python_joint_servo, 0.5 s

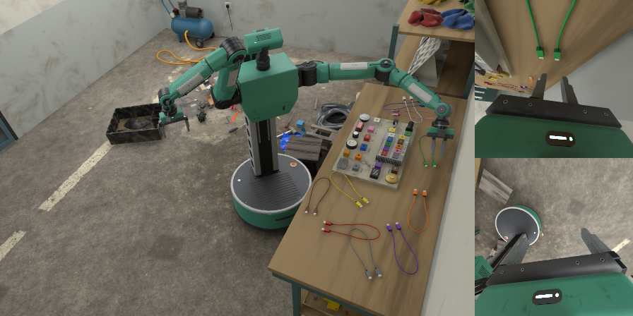R joints 152 -10 103 123 33 64 89, 263 -536 288, 0 0 -100, 0 -100 0, 110. L joints 98 66 -115 53 140 -56 115, 704 654 78, 53 -36 -76, 56 83 -1, 30. Torso joints 551. Base. Camera 1817 -520 1471, -72 12 -68, 28 95 -12
right.servo_j([2.662, -0.182, 1.790, 2.155, 0.569, 1.123, 1.546])
right.gripper.move(0.110)
left.servo_j([1.717, 1.160, -2.003, 0.919, 2.442, -0.978, 2.015])
left.gripper.move(0.030)
torso.move(0.551)
base.move(0.000, 0.000, 0.000)

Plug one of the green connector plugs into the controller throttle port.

right.servo_j([2.662, -0.183, 1.788, 2.150, 0.567, 1.129, 1.549])
left.servo_j([1.543, 1.255, -1.875, 1.058, 2.547, -0.694, 2.000])
torso.move(0.549)
